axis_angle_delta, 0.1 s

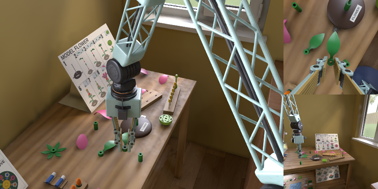R 580 -242 74, 0 1 -100, -95 -32 0, 21. Base. Camera 181 591 943, 31 -77 -57, -93 -38 1

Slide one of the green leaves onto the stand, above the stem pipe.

position: 0.4 -2.3 2.0; rotation: -0.02 0.01 1.00 19.5; gripper: 1.1
base: 0.0 0.0 0.0
